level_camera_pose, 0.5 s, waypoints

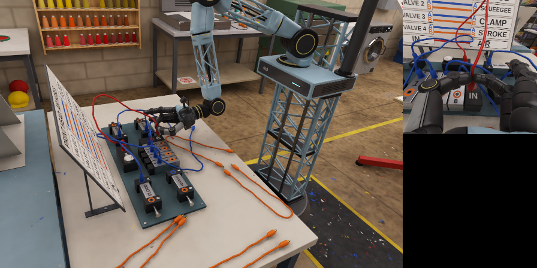R -135 635 1010, -86 23 -45, -47 -2 88, 0, tips 0 -8 158, 30 95 177, 0 15 161, -30 123 158. Base. Camera 746, 4 54 84, 100 -8 0
R466659502414523455453498588000t500500500i500500500m500500500r500500500 B500500500

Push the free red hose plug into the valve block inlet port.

R459660502414523455454500589000t500505497i500499500m500490495
